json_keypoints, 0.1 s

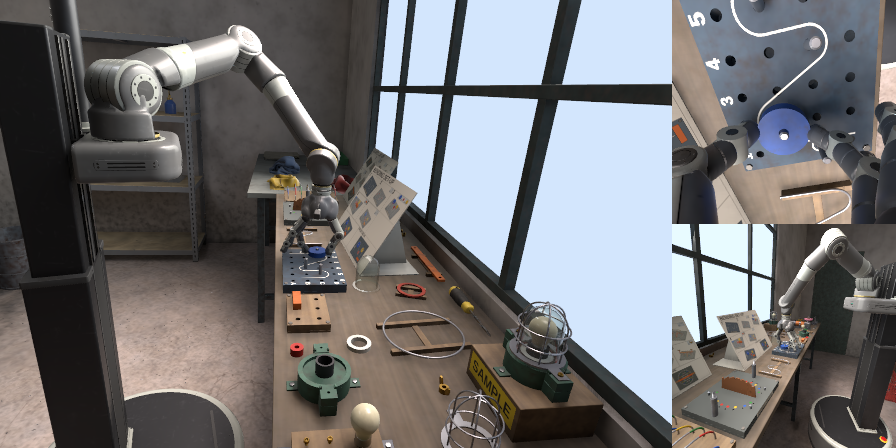R 550 64 60, -2 1 -100, -88 47 2, 49, tips 0 -37 176, 30 100 175, 0 35 178, -30 95 176. Base. Camera 149 -1012 531, 37 87 -32, 93 -37 6
{"arm": {"points": [551.7, 62.7, 179.8, 580.1, 47.8, 59.2, 519.3, 80.0, 60.5], "thumb": [0.0, -37.4, 175.6], "index": [30.3, 99.7, 174.6], "middle": [0.0, 34.7, 178.2], "ring": [-30.3, 95.0, 176.3]}, "base": [0.0, 0.0, 0.000]}

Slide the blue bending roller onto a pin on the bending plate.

{"arm": {"points": [551.6, 62.8, 175.7, 573.6, 51.5, 55.3, 526.0, 76.7, 56.2], "thumb": [0.0, -27.5, 173.6], "index": [30.3, 99.3, 174.8], "middle": [0.0, 19.4, 174.7], "ring": [-30.3, 95.3, 176.3]}}
